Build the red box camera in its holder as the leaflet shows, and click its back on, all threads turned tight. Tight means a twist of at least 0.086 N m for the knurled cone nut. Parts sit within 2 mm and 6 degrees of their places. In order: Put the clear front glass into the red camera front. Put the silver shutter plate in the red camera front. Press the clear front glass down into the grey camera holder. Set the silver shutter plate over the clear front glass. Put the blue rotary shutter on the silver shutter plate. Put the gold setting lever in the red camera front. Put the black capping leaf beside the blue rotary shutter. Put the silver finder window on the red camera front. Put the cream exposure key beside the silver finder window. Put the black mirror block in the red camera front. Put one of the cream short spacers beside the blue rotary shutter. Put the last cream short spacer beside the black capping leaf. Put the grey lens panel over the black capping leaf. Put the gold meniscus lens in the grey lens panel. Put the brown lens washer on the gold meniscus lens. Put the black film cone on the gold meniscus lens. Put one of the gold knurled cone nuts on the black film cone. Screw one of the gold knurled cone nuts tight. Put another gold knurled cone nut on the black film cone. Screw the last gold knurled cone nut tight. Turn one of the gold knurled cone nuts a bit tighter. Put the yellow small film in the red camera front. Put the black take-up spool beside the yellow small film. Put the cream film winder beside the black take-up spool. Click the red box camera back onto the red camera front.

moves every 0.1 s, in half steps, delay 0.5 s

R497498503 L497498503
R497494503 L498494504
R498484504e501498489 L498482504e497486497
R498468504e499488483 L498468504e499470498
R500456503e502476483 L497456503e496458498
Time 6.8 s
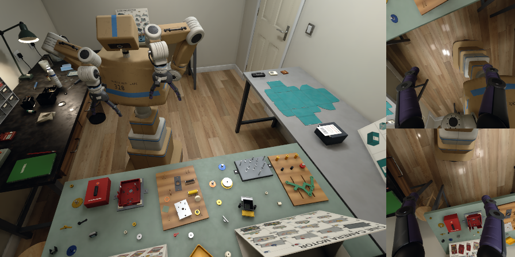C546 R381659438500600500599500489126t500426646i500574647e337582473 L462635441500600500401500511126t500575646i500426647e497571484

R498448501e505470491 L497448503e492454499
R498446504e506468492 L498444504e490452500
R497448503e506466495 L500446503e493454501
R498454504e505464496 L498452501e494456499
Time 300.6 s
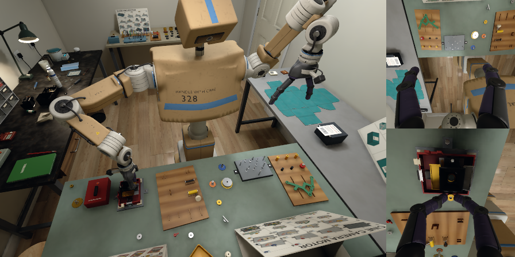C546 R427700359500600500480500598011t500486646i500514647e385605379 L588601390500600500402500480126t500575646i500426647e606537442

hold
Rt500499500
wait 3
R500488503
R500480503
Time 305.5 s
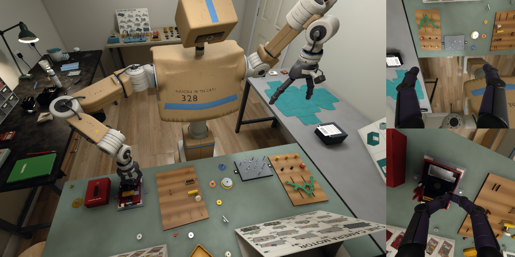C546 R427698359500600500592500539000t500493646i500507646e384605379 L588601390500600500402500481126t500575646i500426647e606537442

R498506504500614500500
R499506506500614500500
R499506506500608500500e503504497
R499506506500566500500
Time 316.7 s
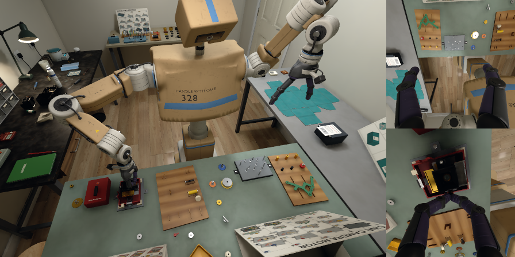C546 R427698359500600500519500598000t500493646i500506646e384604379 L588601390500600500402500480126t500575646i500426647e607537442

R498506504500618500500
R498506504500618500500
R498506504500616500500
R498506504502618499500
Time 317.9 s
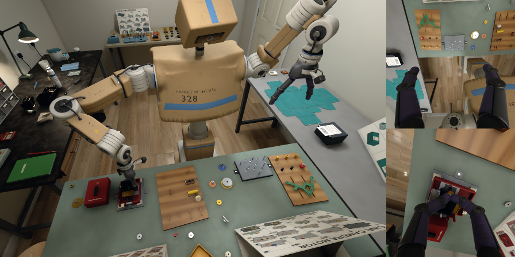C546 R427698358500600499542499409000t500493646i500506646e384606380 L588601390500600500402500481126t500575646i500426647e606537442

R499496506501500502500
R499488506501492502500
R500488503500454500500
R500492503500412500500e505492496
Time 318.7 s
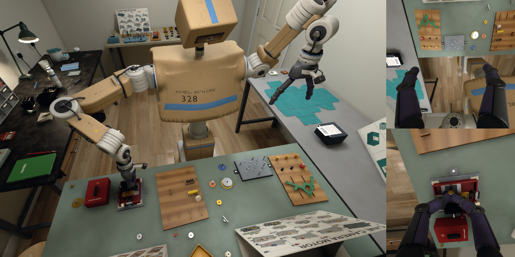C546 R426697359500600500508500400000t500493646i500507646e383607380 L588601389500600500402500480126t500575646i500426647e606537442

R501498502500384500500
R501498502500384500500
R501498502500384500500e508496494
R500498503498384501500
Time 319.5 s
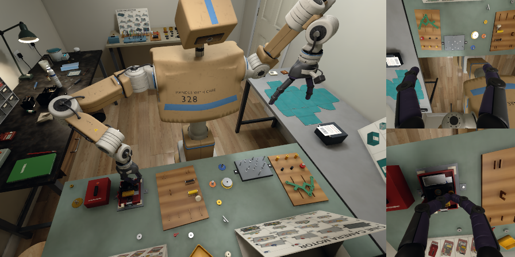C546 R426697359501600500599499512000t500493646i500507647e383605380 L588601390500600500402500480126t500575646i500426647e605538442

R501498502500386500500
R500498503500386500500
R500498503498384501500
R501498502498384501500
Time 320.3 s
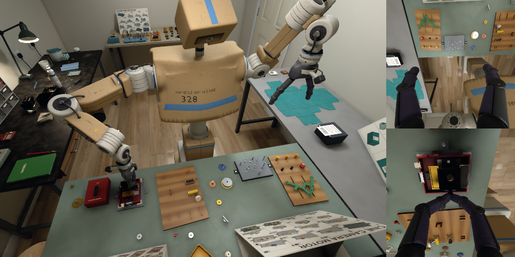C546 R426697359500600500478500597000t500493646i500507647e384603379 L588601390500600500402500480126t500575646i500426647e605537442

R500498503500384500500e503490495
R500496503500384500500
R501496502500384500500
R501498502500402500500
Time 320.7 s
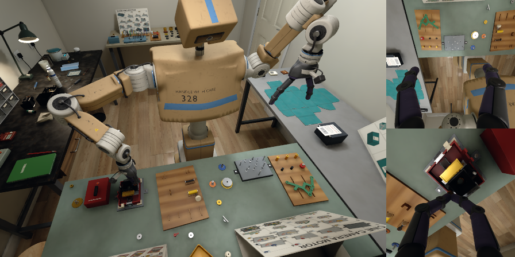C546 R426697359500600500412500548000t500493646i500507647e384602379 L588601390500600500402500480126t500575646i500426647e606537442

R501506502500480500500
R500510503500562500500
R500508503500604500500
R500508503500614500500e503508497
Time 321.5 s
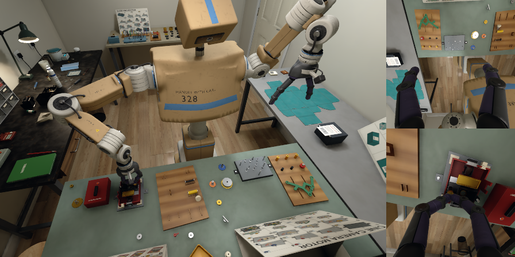C546 R427698359500600500405500468000t500494646i500507646e385602378 L588601390500600500402500480126t500575646i500426647e606537442

R497512503500618500500e500512500
R497512503500616500500e502510499
R497512503500616500500
R495514504500618500500
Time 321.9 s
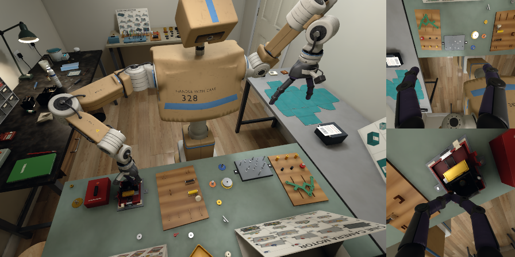C546 R427698359500600500413500549000t500494645i500508646e385603379 L589601390500600500402500480126t500575646i500426647e606537442

R495514504500618500500
R495514504501616502500
R497514505503616500500e505510496
R497516505502618499500e502506499
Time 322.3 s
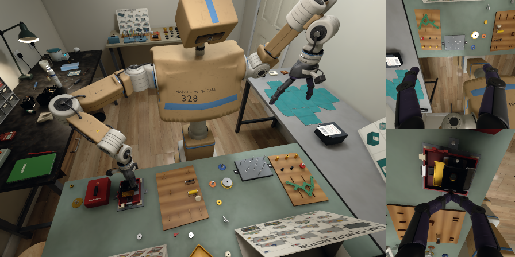C546 R427698359500600500478501598000t500494645i500508646e384604379 L589601390500600500402500480126t500575646i500426647e606537442

R497516505500618500500
R497516505500616500500
R497518505502616499500
R498518507502618499500
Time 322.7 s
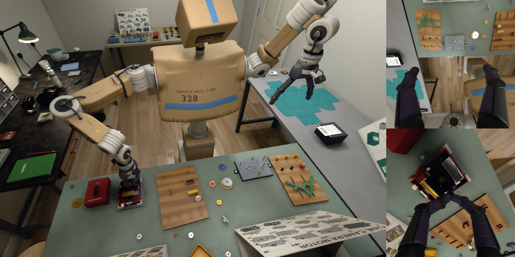C546 R427698358500600499557501582000t500494645i500508646e384605379 L589601390500600500402500480126t500575646i500426647e606537442

R498518507502618499500
R498518507502616499500e502508499
R499520506502618499500
R499520506502618499500
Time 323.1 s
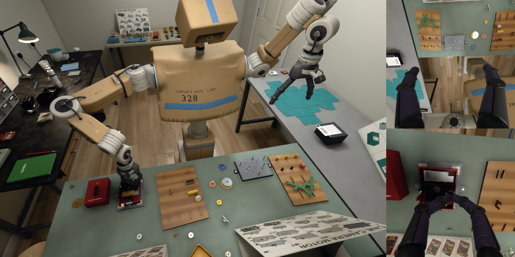C546 R427698358500600499599500512000t500494645i500507646e384606379 L589601390500600500402500480126t500575646i500426647e606537442

R499520506500616500500
R499522506500608500500
R499522506500572500500
hold
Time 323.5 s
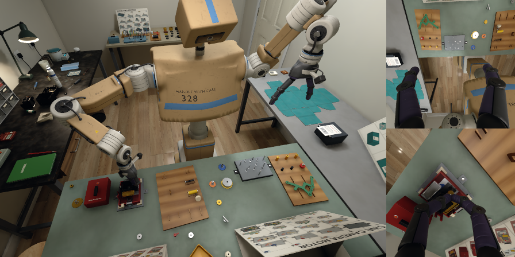C546 R427698358500600499575500434000t500494645i500507646e384607380 L589601390500600500402500480126t500575646i500426647e606537442

hold
hold
R501514504t500500501i500498500
R501504504t500494501i500503501
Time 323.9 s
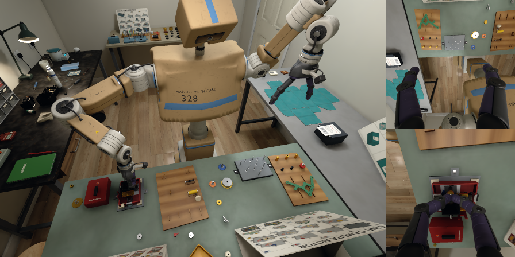C546 R426698359499600500507500400000t500494645i500507646e384608380 L589601390500600500402500480126t500575646i500426647e606537442

R501496504t500488501i500509501
R501484504499502498500t500487501i500512501e500488500
R501470504i500512501e496472501
R501464504t500496500i500506500e500470497
R500476503i500502500
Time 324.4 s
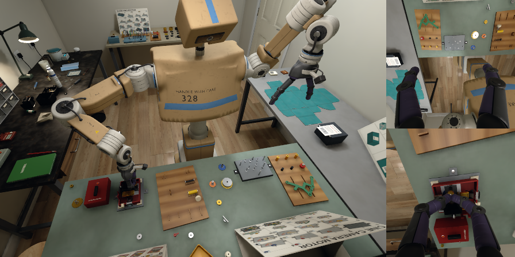C546 R426698359499600500502500400000t500494645i500508646e384608380 L589601390500600500402500480126t500575646i500426647e606537441

R501490502
hold
hold
hold
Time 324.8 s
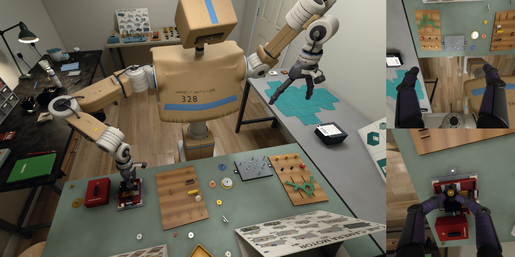C546 R426695359500600499502499400020t500481646i500518647e383605380 L588601390500600500402500480126t500575646i500426647e606537442

hold
hold
hold
hold
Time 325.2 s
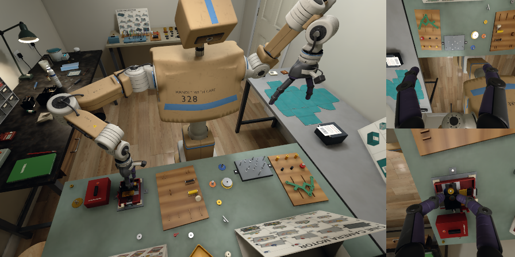C546 R426693359500600500502500400023t500480646i500519646e383603380 L588601389500600500402500480126t500575646i500426647e606537442

hold
R497496503500502500500
R478498505500512500500
R453498505500526500500
R418500508500544500500
R394502510500556500500
R380502511500564500500
R378502510500566500500
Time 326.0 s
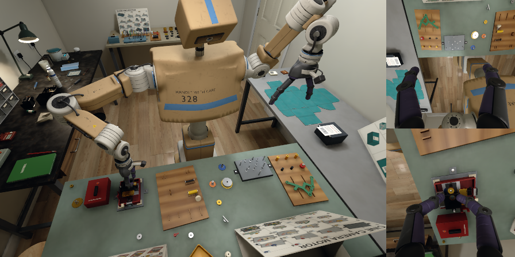C546 R426693359500600500500500400023t500480646i500519646e383603381 L588601390500600500402500480126t500575646i500426647e606537442

R380502508500566503500
R380502511500566503500
R380500511500566503500
R377500511498568501500
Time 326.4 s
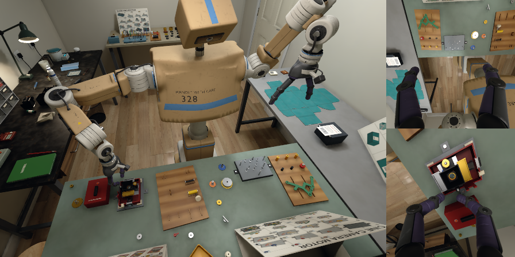C546 R407693360501600500466500406023t500480646i500519646e374604392 L588601390500600500402500480126t500575646i500426647e606537442

R378502510498566501500
R378506510500566503500
R388522509500562503500
R403538508500554503500
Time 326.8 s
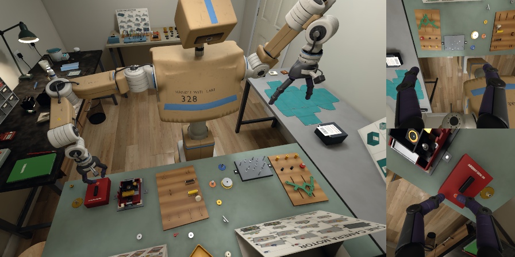C546 R381694362501600501426501433023t500480646i500519646e367604407 L588601390500600500402500480126t500575646i500426647e606537442

R424540505500540503500
R451530504500526503500
R477516501498512504500
R496504501
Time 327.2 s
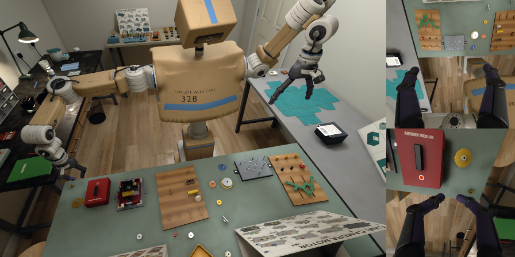C546 R354696364501600500403501476023t500480646i500519646e366603411 L588601390500600500402500480126t500575646i500426647e606537442

R503498500498500501500
hold
hold
hold
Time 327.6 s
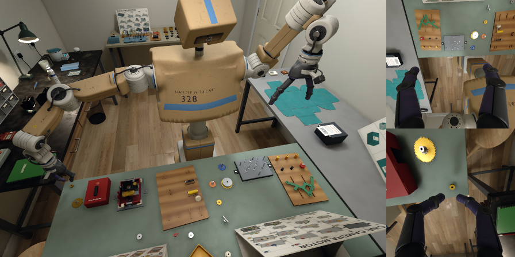C546 R340704365501600501400501503023t500480646i500519646e369607403 L588601389500600500402500480126t500575646i500426647e606537442

hold
R503496503
R504496505
hold
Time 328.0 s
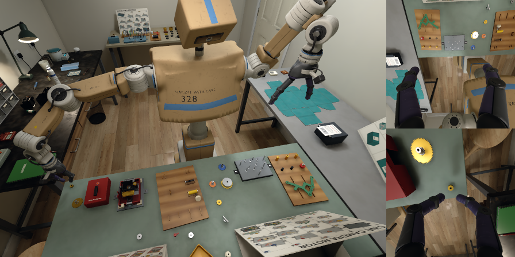C546 R340704365500600500400500503023t500480646i500519646e369607403 L588601390500600500402500480126t500575646i500426647e606537442

hold
hold
R502514499500506500500 Le508494494
R500532497500512500500
R502542499500512500500
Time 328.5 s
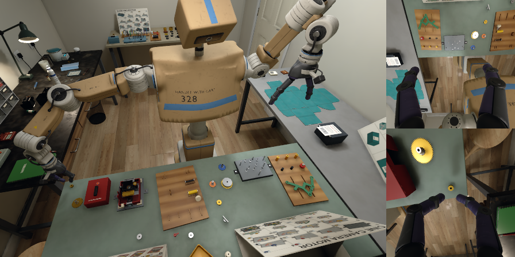C546 R340704365500600500400500503023t500480646i500519646e369607403 L588601390500600500402500480126t500575646i500426647e606537442

R501542502498508501500
R501532504498504501500
R500522503
R501510502
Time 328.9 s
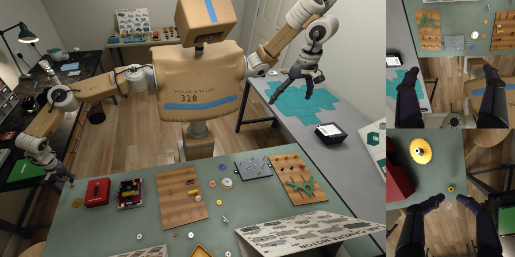C546 R340707364500600500400500506023t500480646i500519646e369607402 L588601390500600500402500480126t500575646i500426647e606537442

hold
hold
hold
Rt500505500i500495500
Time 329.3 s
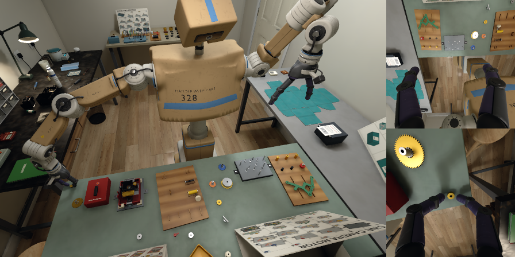C546 R340715364500600500401500511023t500480646i500519646e372614399 L588601390500600500402500480126t500575646i500426647e607537442

hold
hold
Rt500505500i500495500
Rt500505500i500495500
Rt500502500i500499500
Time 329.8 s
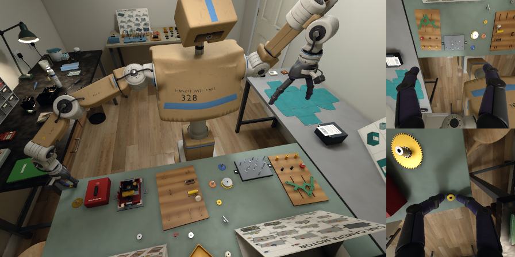C546 R340716364500600500401500511022t500480646i500519646e373615398 L588601390500600500402500480126t500575646i500426647e607537442

Rt500503499i500495498
Rt500505497i500491496
hold
Rt500506498i500491497
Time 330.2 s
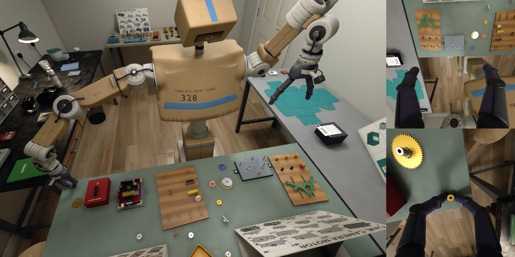C546 R340716364500600500401500511013t500485646i500515647e373615398 L588601390500600500402500480126t500575646i500426647e607537442

hold
hold
R503492503
R503484503
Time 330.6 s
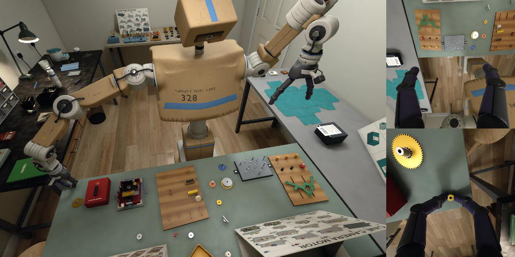C546 R340716364500600500401500511011t500486646i500514646e373615398 L588601390500600500402500480126t500575646i500426647e607537442

R501472502
R503464503
R503462503
R503466503
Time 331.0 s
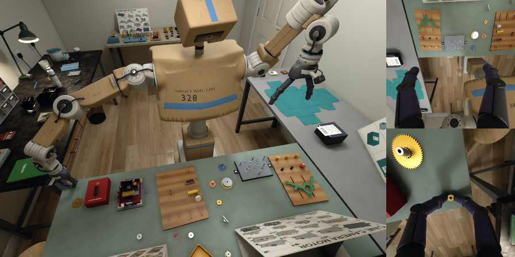C546 R340716364500600500401500511010t500486646i500514646e373615398 L588601390500600500402500480126t500575646i500426647e607537442

R503478503
R503490503
hold
hold
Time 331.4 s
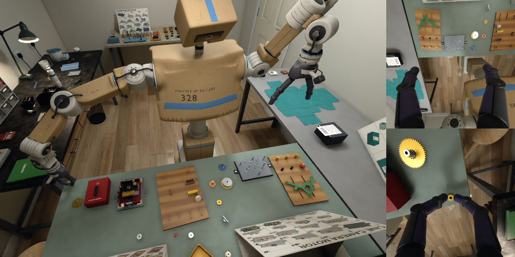C546 R340711364500600499401500511010t500486646i500514647e371612400 L588601390500600500402500480126t500575646i500426647e607537442

R513478503500492500500
R526458500500482500500
R547442497500466500500
R569438495502450499500
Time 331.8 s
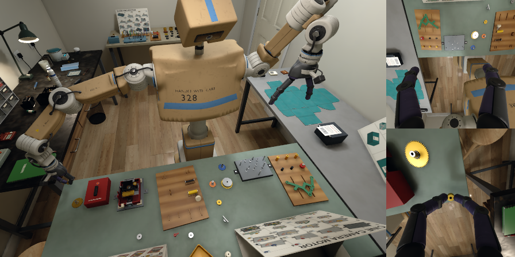C546 R340708364500600500401500511010t500486646i500514646e370610401 L588601390500600500402500480126t500575646i500426647e607537442

R590456493502434499500
R603480490502424499500
R608494489502418499500
R608498489502418499500
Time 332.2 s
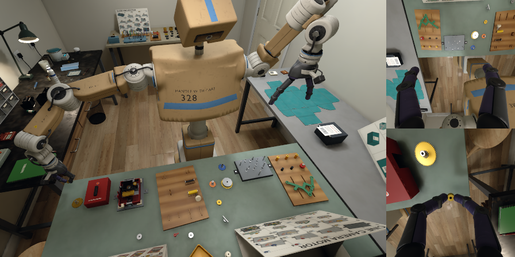C546 R343703364500600500400500502010t500486646i500514647e369607404 L588601390500600500402500480126t500575646i500426647e607537442

R609498491502418499500
R609498491500418497500
R606498490500420497500
R603498490502422499500
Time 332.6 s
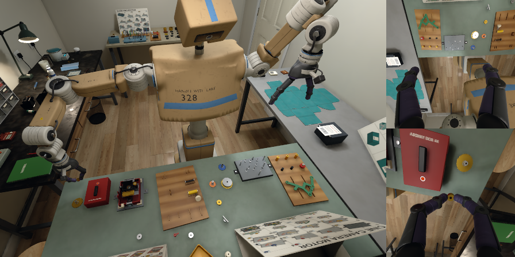C546 R362695361499600500411499455010t500486646i500514647e366602409 L588601390500600500402500480126t500575646i500426647e607537441

R603498490500422500500
R600498490499426498500
R580498494502440499500
R559496496502456499500
